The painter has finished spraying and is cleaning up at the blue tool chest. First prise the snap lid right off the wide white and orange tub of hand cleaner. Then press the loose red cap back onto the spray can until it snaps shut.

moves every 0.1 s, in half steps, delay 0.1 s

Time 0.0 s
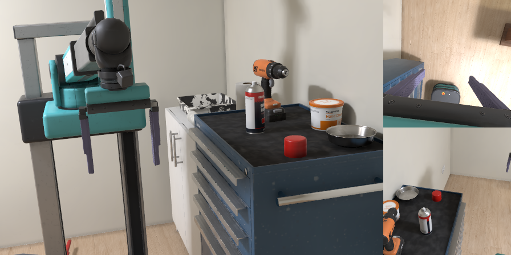C515 R460584501500600500403500477128e451519524

hold
R506500505500498500500
R513500513
R530498533500494500500
R548498551498488499500
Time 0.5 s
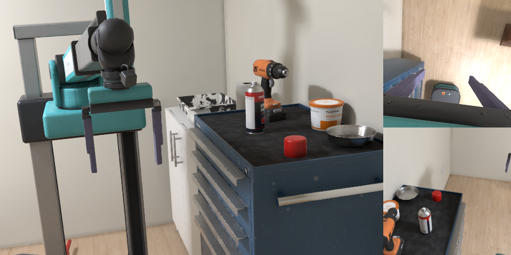C515 R462584504500600500403500475128e454519527

R564498568499484497500
R573500577499484497500
R577500582499482497500
R577500582498482499500
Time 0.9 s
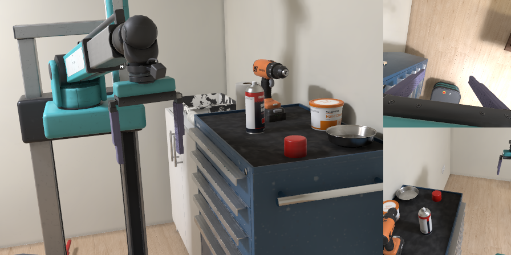C515 R475584517501600499406501465128e462519538

R577498582498482499500
R578500580499482497500
R577500582499482497500
R577500582499482497500
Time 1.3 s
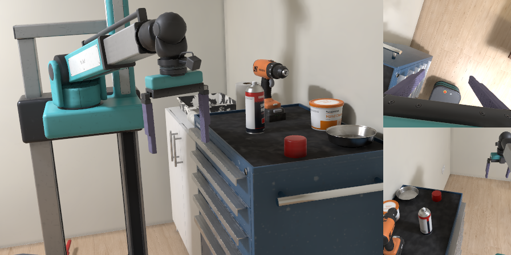C515 R491584535502600498412501453128e474519555

R577498582501482498500
R577498582501482498500
R577498582499482497500
R577500582499482497500
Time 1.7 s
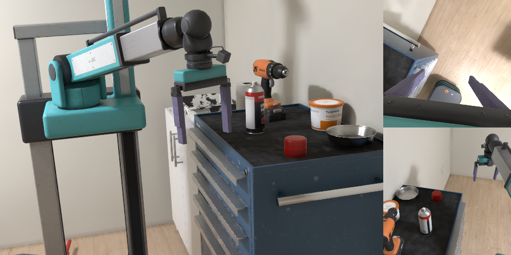C515 R509583554504600497420501440128e490519575

R577498582499482497500
R578498580499482497500
R577498582499482497500
R577500582499482497500
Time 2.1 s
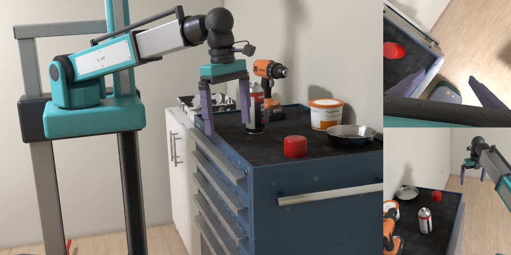C515 R524583571505600496428501430128e502519590

R577500582499482497500
R577500582501482498500
R577498582501482498500
R577498582500482496500
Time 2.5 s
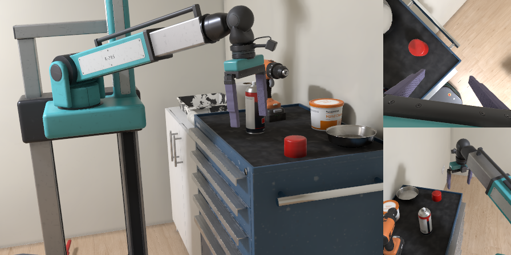C515 R540583589507600497438502422128e515519605

R577500582500482496500
R577500582499482497500
R577498582499482497500
R577498582499482497500
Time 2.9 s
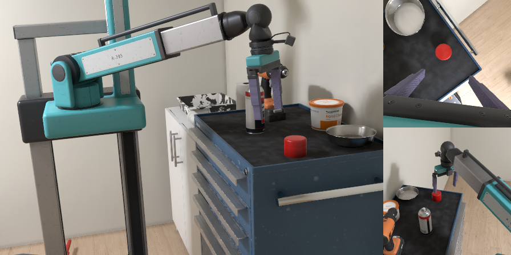C515 R556583606509600497449502414128e528519619

R577500582499482497500
R577500582499482497500
R577500582499482497500
R577498582499480497500
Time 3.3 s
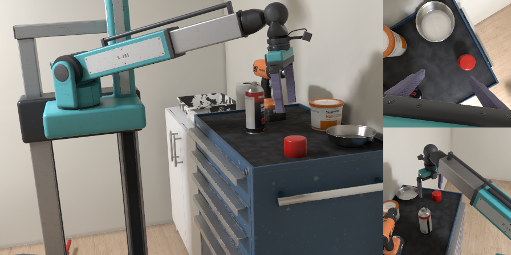C515 R572583624511599497460501408128e542519634

R577498582499480497500
R577500582499482497500
R577500582501482498500
R577498582501482498500
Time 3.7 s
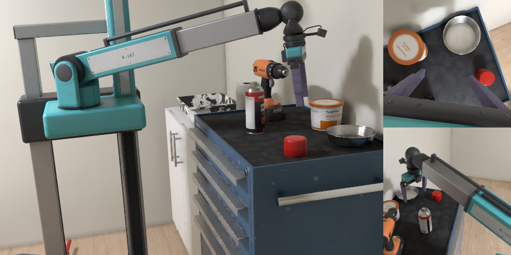C515 R588583641512599497473501404128e556518648

R577498582499482497500
R577498582499482497500
R573498577499482497500
R567498572499484497500
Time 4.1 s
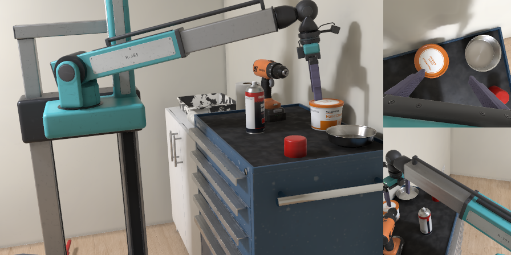C515 R604582658513599498486500401128e570518662

R553500556499488497500
R537500539501492498500
R520500519501496498500
hold
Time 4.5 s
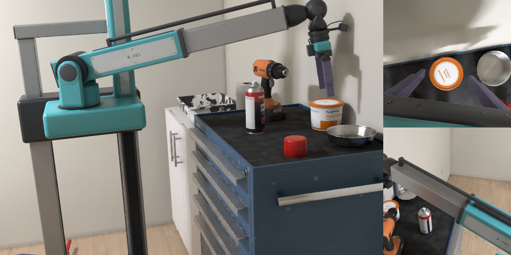C515 R612582667515599499492500400128e577518670

hold
hold
hold
R499510497
R499524497
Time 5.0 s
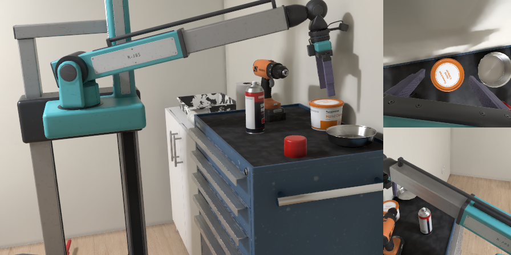C515 R612582667515599499492500400128e577518670

R499536497
R499542497
R498536499
R500526500
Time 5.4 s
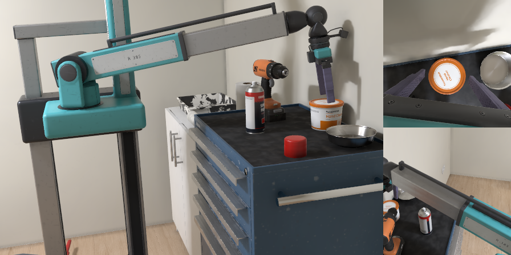C515 R612590667515599499492500400128e577525669

R500514500
hold
hold
R500498500500500500481
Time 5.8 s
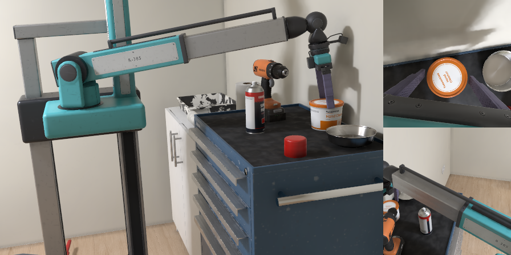C515 R612593667515599499492500400128e577527669

hold
hold
hold
hold
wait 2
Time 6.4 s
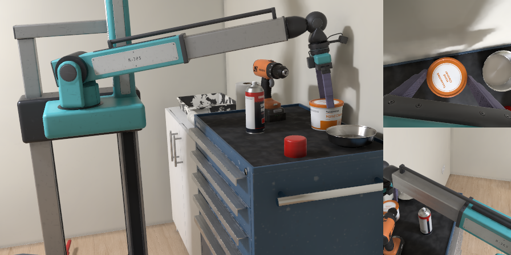C515 R612593667515599499492500400115e577527669

R500500500500500500492
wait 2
R500494500
R500488500
R500478500
R498470499
R500472500
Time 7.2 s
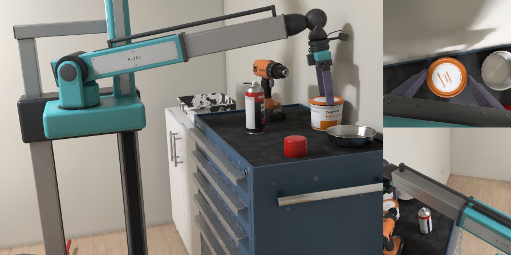C515 R612589667515599499492500400115e577524669

R500472500
R500480500
hold
hold
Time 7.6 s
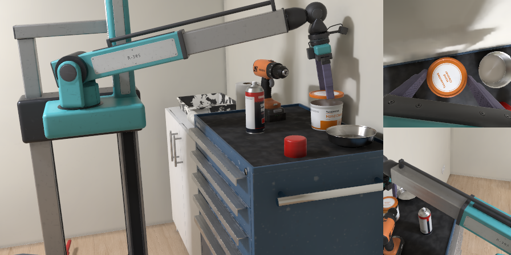C515 R612585667515599499492500400115e577520670

hold
hold
R490500493500498500500
R479500485500496500500
R458498468500492500500
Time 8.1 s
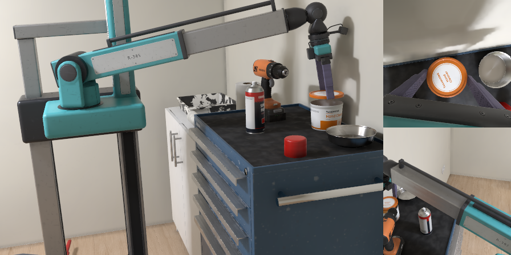C515 R611585666515599499493500400115e575520668

R438498453500488500500
R422500441500486500500
R415504437500484500500
R414512436499482502500
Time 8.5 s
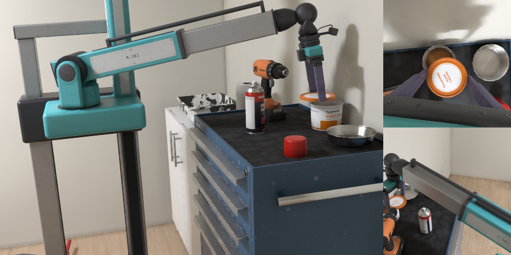C515 R598585656516599500502500400115e560521657

R417526438499482502500
R432550448499488502500
R448574460
R472588479
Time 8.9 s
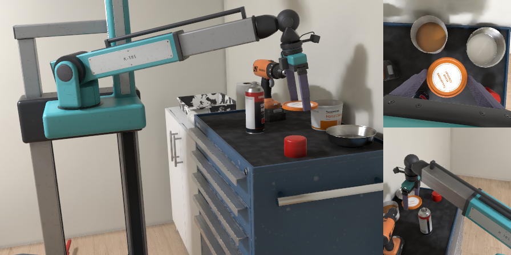C515 R583591645515599502512500401115e549526649

R490590493500500500500
R501572498
R501550498
R500532500
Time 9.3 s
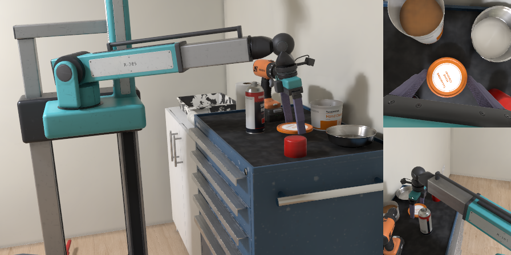C515 R580609642515599502513500401115e545543647

R499522502500500500513
R500512500
R500504500
hold
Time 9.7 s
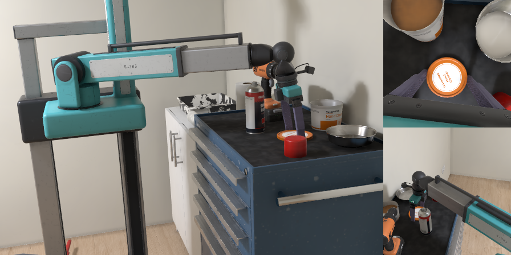C515 R580613642515599502513500401115e545545647

hold
hold
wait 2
R500488500
R499472497
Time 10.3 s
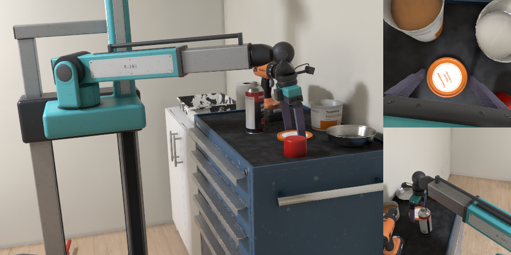C515 R580613642515599502513500401128e545545647

R497448487
R494434472500498500489
R489432443500494500500
R483444418500490500478
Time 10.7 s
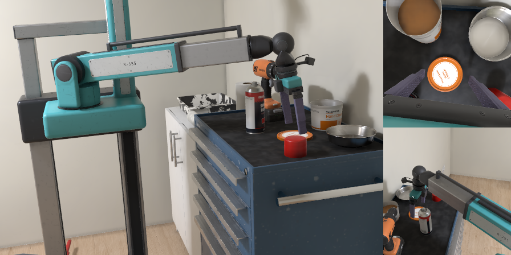C515 R579602638515599502514500401128e544534641

R480460402500486500500
R478472397500484500488
R478480393500484500500
R478486393499484502494
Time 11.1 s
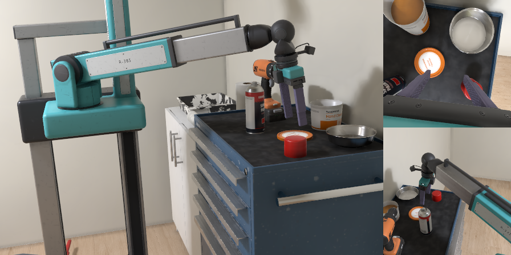C515 R576595621515599503522500403094e542529627

R481496401499486502500
R482506415500490500500
R489518447
R493524479
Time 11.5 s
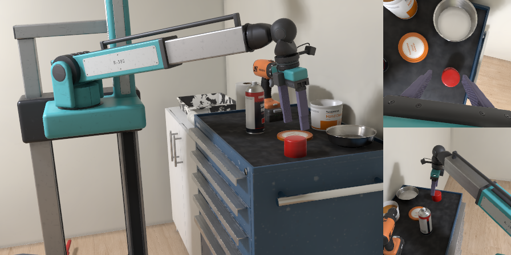C515 R572593600514599505532501405088e540528608

R499518497
hold
hold
hold
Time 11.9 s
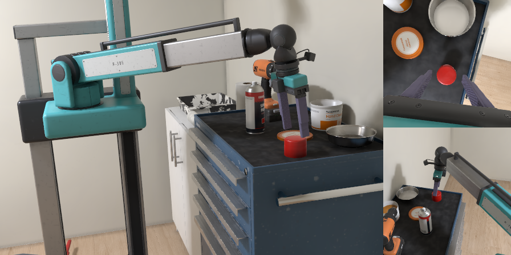C515 R571597597514599505532500405088e539531605

R500510500
R499526502
R499546502
R499556502
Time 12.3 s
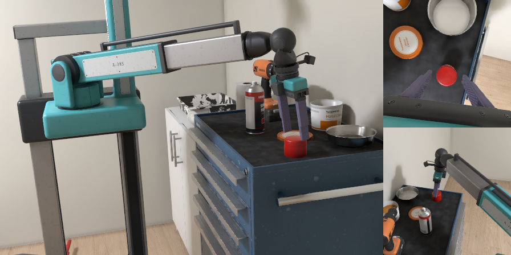C515 R571602598514599505532500405088e539535606

R500548500
R500534500
R500518500
hold
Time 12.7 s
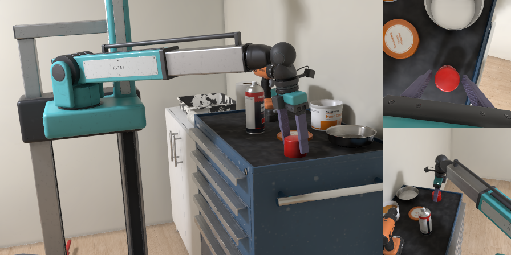C515 R571610598514599505532500405088e539542606

hold
R500498500500500500472
hold
hold
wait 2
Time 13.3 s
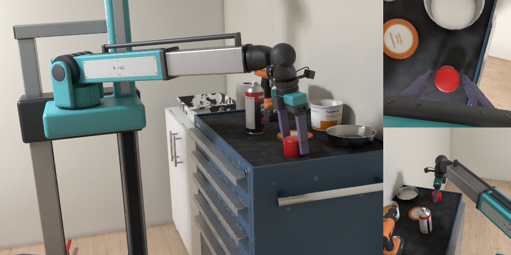C515 R571610598514599505532500405073e539542606

hold
hold
hold
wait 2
R500484500
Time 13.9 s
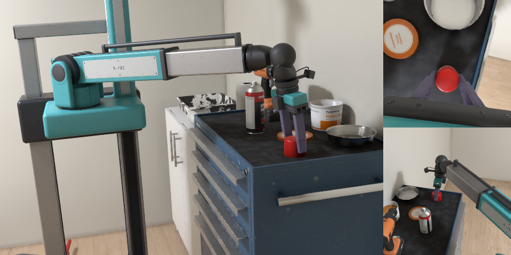C515 R571609598514599505532500405062e539542606

R500466500
R500456500
R500460500
R500476500
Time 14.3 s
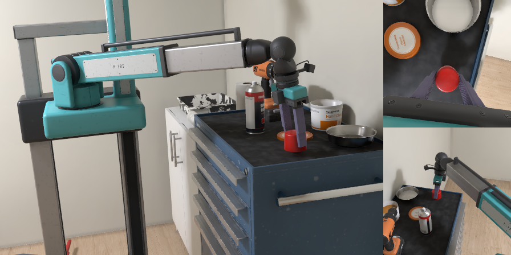C515 R571604598514599505532500405062e539537606

hold
hold
hold
R498488499
R498470499
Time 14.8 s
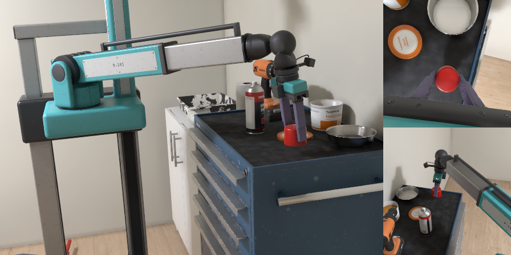C515 R571601598514599505532500405062e539534606

R499442502
R499420506
R495404520
R489404539
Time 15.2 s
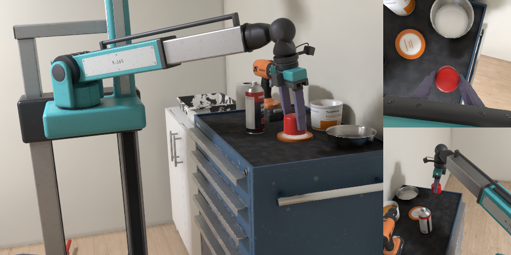C515 R571588599514599505532500405062e539521607

R482414563500498500500
R476428580500496500500
R471446593500496500500
R469458601500496500500
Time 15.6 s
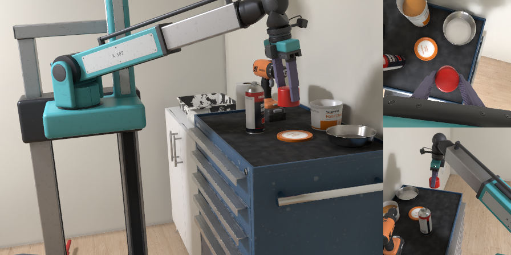C515 R567570612515599505534500406062e534507621

R469468605
R469470605502496501500
R469472605
R469472605502496501500
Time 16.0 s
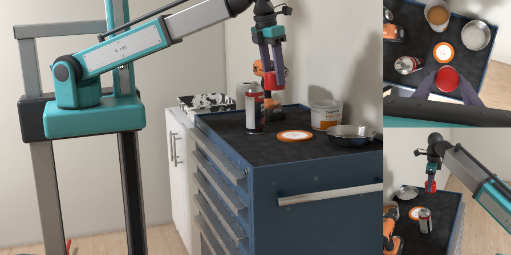C515 R560564634514599505536499407062e527502640

R469476605502496501500
R470478604502496501500
R471488597500496500500
R475496586
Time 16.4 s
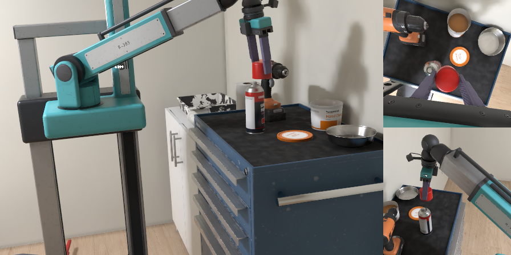C515 R553559656514599505538499408062e520499659

R483512556502498501500
R493522523
R498518504
hold
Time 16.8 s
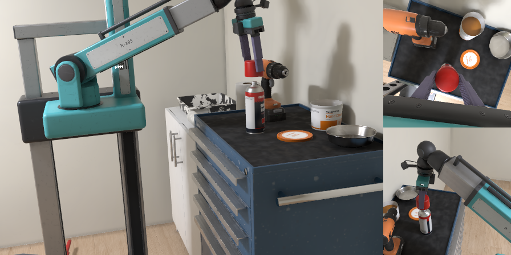C515 R550561665514599506540500408062e517502665

hold
hold
hold
hold
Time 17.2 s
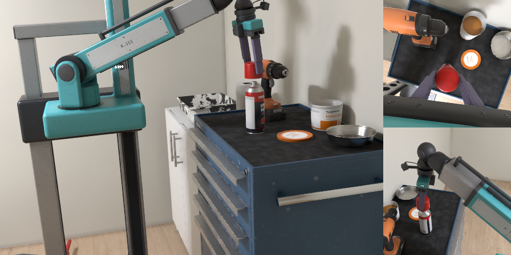C515 R550562665514599506540500408062e517502665

R500510500
R501520498
R501532498
R501540498500500500497
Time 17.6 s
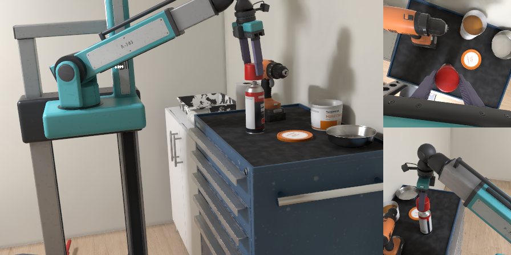C515 R550564665514599506540500408062e517505665

R498536499
R500524500500500500490
R500516500
R500514500
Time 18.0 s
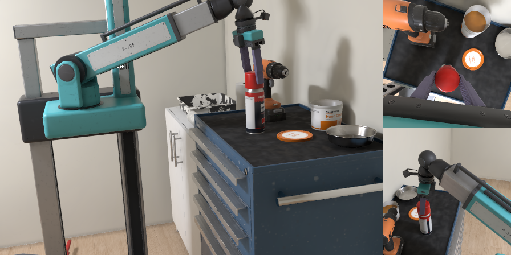C515 R550571665514599506540500408064e517510665

R501514498
R501512498
R501518498
R501524498
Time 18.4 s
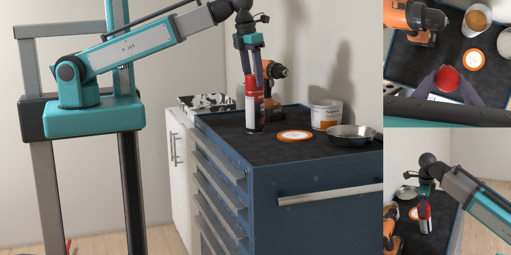C515 R550572665514599506540500408064e517511665

R501530498
R501532498
R501534498
R501530498
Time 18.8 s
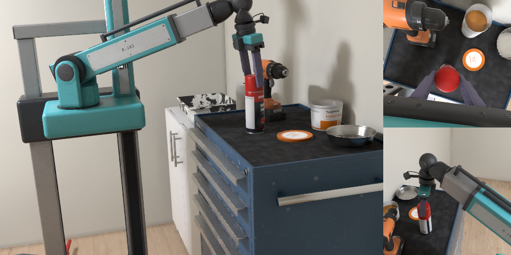C515 R550573665515599506540500408065e517512664

R501520498
R501510498
R501500498
R501492498
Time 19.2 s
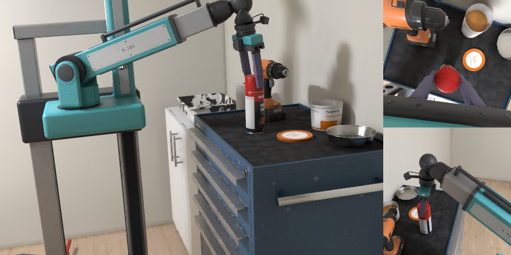C515 R550573665515599506540500408064e516512665

R498486499
R498482499
hold
R500494500
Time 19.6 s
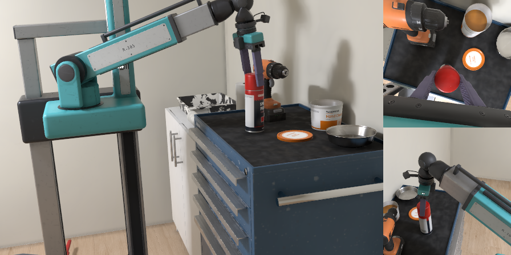C515 R550571665514599506540500408064e517510665

hold
hold
hold
R500500500
R500508500
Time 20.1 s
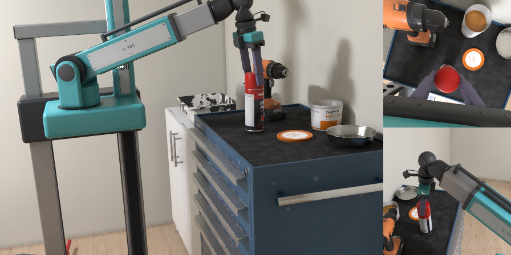C515 R550571665514599506540500408064e517510665

R500514500500500500531
R498510499
hold
hold
